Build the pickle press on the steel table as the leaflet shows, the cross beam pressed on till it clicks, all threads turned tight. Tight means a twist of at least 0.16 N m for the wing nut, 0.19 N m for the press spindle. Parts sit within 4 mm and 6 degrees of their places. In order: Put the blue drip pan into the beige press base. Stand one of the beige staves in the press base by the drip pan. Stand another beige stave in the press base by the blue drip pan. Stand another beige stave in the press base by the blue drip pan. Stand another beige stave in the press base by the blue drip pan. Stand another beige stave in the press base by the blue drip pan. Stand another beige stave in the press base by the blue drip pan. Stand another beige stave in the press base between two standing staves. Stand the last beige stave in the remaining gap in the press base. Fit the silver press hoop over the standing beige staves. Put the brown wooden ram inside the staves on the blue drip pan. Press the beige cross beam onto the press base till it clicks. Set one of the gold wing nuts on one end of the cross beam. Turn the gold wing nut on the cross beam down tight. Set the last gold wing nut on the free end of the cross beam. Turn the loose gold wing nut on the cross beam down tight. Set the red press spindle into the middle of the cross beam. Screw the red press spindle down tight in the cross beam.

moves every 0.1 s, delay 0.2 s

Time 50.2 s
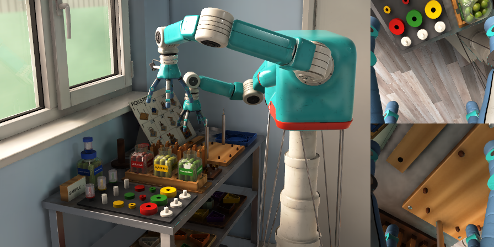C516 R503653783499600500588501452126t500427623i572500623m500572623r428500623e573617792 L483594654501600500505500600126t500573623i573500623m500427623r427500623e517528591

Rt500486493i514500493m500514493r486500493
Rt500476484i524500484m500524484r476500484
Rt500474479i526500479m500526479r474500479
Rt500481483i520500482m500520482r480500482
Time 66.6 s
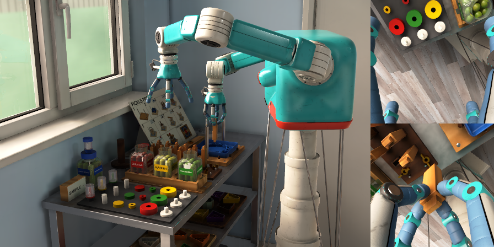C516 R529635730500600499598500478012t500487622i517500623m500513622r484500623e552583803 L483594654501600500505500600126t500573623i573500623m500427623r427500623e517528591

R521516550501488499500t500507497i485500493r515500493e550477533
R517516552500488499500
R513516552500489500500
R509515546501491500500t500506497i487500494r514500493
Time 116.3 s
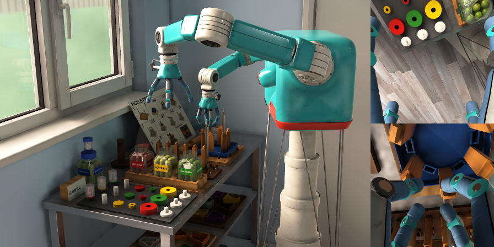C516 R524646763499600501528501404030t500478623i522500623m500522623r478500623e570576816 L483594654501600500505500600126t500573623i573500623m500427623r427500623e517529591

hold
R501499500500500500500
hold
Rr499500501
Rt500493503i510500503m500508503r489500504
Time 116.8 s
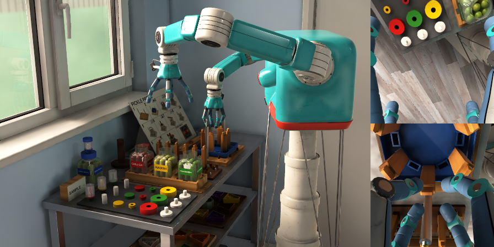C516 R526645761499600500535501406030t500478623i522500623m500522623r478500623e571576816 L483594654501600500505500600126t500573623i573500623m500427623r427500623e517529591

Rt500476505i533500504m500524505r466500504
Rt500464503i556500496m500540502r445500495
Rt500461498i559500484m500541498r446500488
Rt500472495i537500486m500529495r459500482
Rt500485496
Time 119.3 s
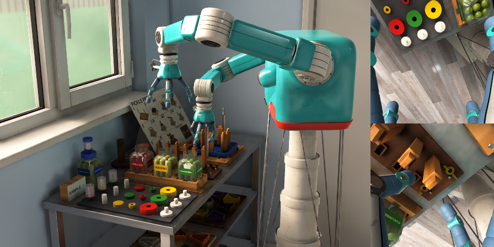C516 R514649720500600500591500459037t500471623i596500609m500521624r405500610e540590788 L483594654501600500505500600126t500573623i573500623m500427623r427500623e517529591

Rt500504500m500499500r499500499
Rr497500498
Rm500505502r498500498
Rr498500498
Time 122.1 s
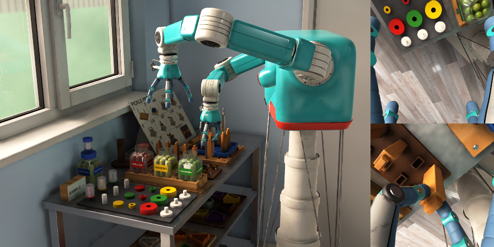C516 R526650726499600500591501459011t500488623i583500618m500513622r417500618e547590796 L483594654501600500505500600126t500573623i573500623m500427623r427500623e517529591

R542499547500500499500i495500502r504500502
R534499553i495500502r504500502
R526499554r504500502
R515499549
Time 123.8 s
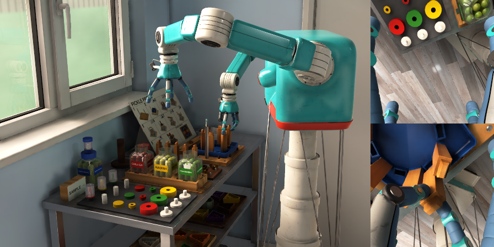C516 R542652766499600501592501460011t500488623i576500621m500513623r424500622e579568820 L483594654501600500505500600126t500573623i573500623m500427623r427500623e517528591

R501511500t500507496
R501507500m500490495
Rt500507497
R501499500
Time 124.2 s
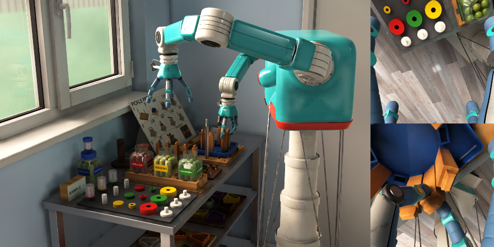C516 R542657765498600501592502460011t500488623i576500621m500512622r424500622e578571819 L483594654501600500505500600126t500573623i573500623m500427623r427500623e517529591

Rt500508496m500489494
Rt500506497m500492496
Rt500502499m500497499
Rt500499500m500501500
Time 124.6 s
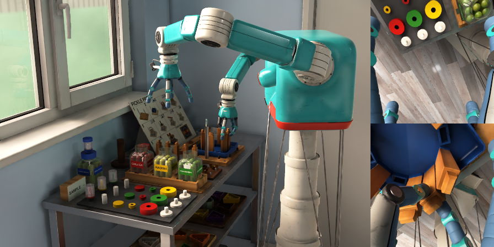C516 R542658765498600501592502460013t500487623i576500621m500513623r424500622e578571819 L483594654501600500505500600126t500573623i573500623m500427623r427500623e517529591

Rt500498500m500502500
Rt500497500m500503500
Rt500496500m500504500
Ri504500498m500503500r496500498
Ri510500495r488500493
R501498500t500499500i512500494m500501500r485500491
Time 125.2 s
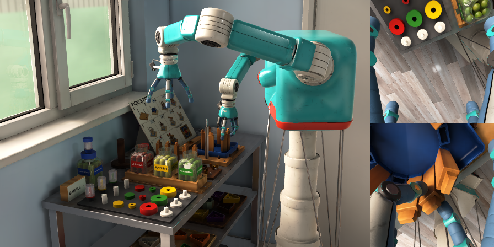C516 R542658766498600501592502460021t500483623i576500621m500517623r424500622e578571819 L483594654501600500505500600126t500573623i573500623m500427623r427500623e517529591

R501493500t500499500i514500491m500501500r487500492
R500486500i511500492r490500493
R500480499i508500494r494500495
R500475499
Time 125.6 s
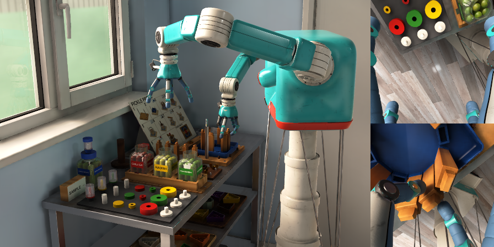C516 R542655766498600501592502460023t500482623i591500613m500518623r407500612e579569820 L483594654501600500505500600126t500573623i573500623m500427623r427500623e517529591

R497464500i502500498r498500498
R491454500r497500498
R480452500501500499500i501500499
R468456499503501498500i503500497r498500498
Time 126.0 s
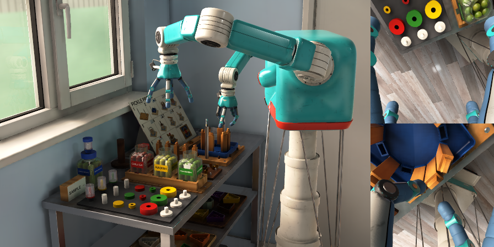C516 R540640766498600501592502460023t500481623i594500610m500518623r405500610e580559820 L483594654501600500505500600126t500573623i573500623m500427623r427500623e517529591

R455469495503501498500
R449485489504500498500
R449501479505500497500
R454513470505500497500
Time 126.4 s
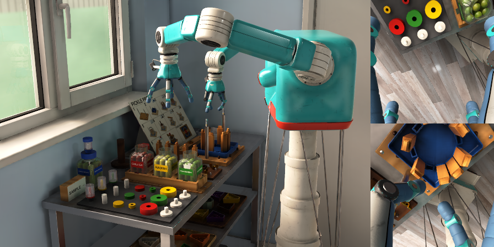C516 R522627763501600506591501459023t500481623i595500610m500518623r404500608e566560816 L483594654501600500505500600126t500573623i573500623m500427623r427500623e517529591

R464521462505500498500
R474524455505500498500
R485525451505500499500
R493525449504500499500
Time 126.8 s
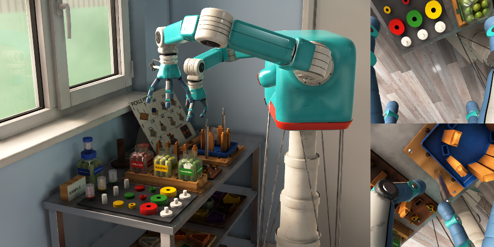C516 R506635748506599513591500459023t500481623i595500610m500518623r404500608e544573800 L483594654501600500505500600126t500573623i573500623m500427623r427500623e517528591

R499523454503500499500
R502521461502500499500
R503517474501500500500
R503512487
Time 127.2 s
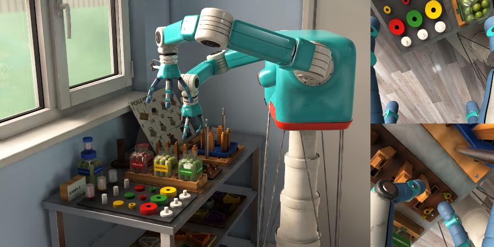C516 R504646728509598518591500459023t500481623i595500610m500518623r404500608e533583782 L483594654501600500505500600126t500573623i573500623m500427623r427500623e517528591

R503507496500500500500
hold
hold
R500498500
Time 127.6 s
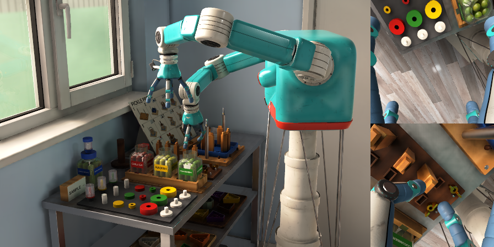C516 R505650724509598519591500459023t500481623i595500610m500518623r404500608e532586778 L483594654501600500505500600126t500573623i573500623m500427623r427500623e517528591

R500499500
R501505500
R501512500500501501500
R501517500
R501518500500501500500
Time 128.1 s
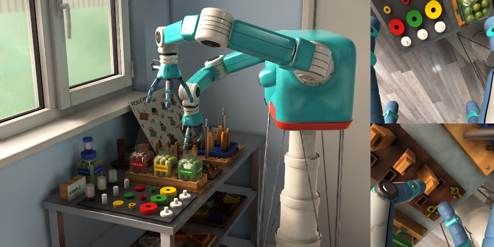C516 R504653724508598519591500459023t500481623i595500610m500518623r404500608e532587778 L483594654501600500505500600126t500573623i573500623m500427623r427500623e517529591

R501514500500501500500
R501509500t500504500i502500498m500497500
R501504500t500505500m500496500
R500501501t500505500m500496500
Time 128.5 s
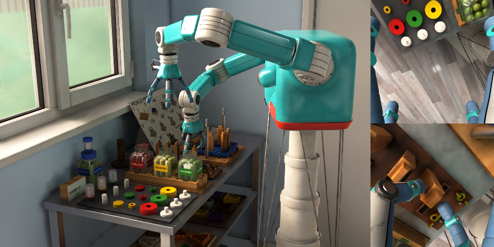C516 R504659724508598519591500458022t500482623i594500610m500518623r404500608e533590777 L483594654501600500505500600126t500573623i573500623m500427623r427500623e517529591

R500499501t500503498i502500498m500496498
Rt500512494i500500499m500483491r504500503
Rt500518489i497500502m500475484r505500504
Rt500521486i495500504m500471479r505500504
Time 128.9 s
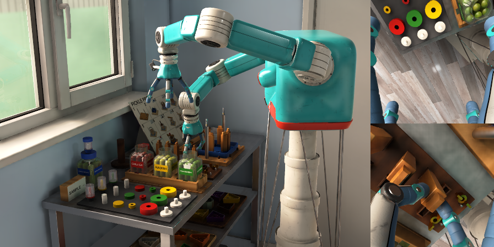C516 R504660725508598519591500458012t500488622i593500611m500513622r405500609e533591777 L483594654501600500505500600126t500573623i573500623m500427623r427500623e517529591

Ri496500503r505500504
Rt500520487i497500502m500473481r505500504e504507500
Rt500519487r506500504e510518499
Rt500519488m500474482r506500504e514525497
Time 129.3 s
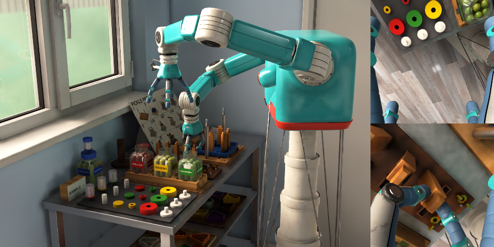C516 R504660725508598519591500458009t500489622i585500617m500512621r411500614e534592777 L483594654501600500505500600126t500573623i573500623m500427623r427500623e517528591

Ri501500499r506500504e515526496
Rt500518488r506500503e514525494
Rr506500503e512520494
Rt500518489i503500498m500475483r506500503
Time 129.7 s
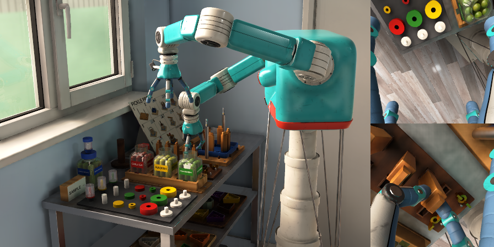C516 R504660725508598518591500458010t500489622i582500620m500512621r418500619e540603775 L483594654501600500505500600126t500573623i573500623m500427623r427500623e517528591

Rr505500502
R501499500t500517489
Rr502500501
Rm500476484
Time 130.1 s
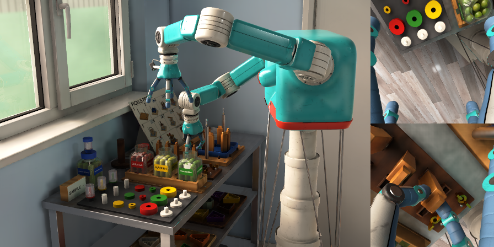C516 R504660725508598519591500458010t500489622i582500620m500512621r425500622e542605774 L483594654501600500505500600126t500573623i573500623m500427623r427500623e517528591

R501495500
R501489499e494490504
R501484500e490483506
R500481500e489480507
R500475499t500516490m500477485e487475507
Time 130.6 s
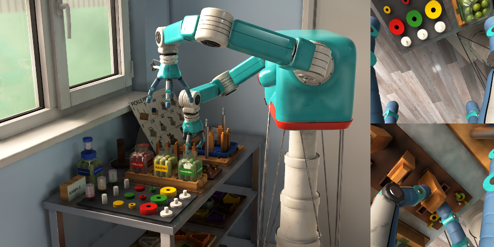C516 R504656725508598519591501458010t500489622i582500620m500512621r425500622e539601776 L483594654501600500505500600126t500573623i573500623m500427623r427500623e517528591

R500465500e484465509
R501454500e482452510
R501445500500501500500e483447509
R506441503500506500500e489446512
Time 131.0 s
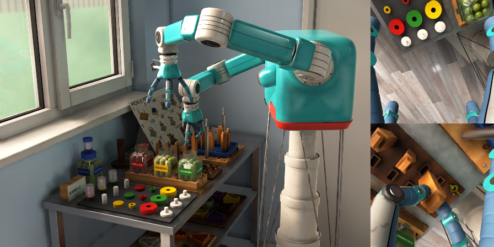C516 R504642725508598519591501458010t500489622i582500619m500512621r425500622e533586780 L483594654501600500505500600126t500573623i573500623m500427623r427500623e517528591

R516444509500514500500e498451517
R525454516500522500500e508462524
R532472523500530499500e518482530
R534487527500534499500
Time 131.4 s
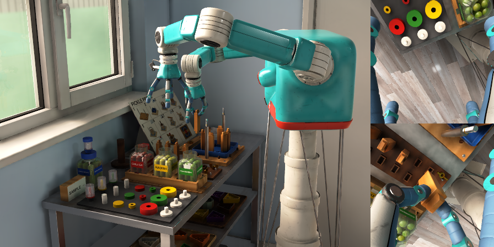C516 R511619728511598517581501441010t500489622i582500619m500512621r425500622e532565787 L483594654501600500505500600126t500573623i573500623m500427623r427500623e517528591

R533497530500535500500
R531502531500536500500
R529504533500536499500
R527505535500536499500
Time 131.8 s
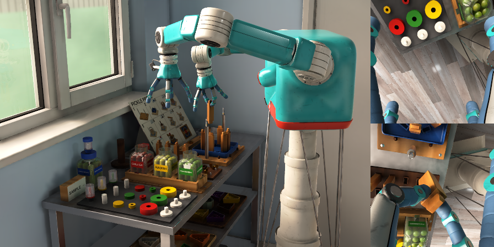C516 R525617741518598509540501408010t500489622i582500619m500512621r425500622e545563803 L483594654501600500505500600126t500573623i573500623m500427623r427500623e517528591

R524505536500535500500
R521505537500535500500
R519505539500535500500
R517506542500535500500
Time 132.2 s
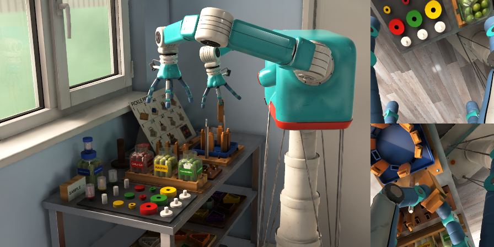C516 R535620756520598497487500401010t500489622i582500619m500512621r425500622e566557816 L483594654501600500505500600126t500573623i573500623m500427623r427500623e517528591

R515509543500535500500
R513516542501533500500
R509527538501529500500
R505533528500520500500
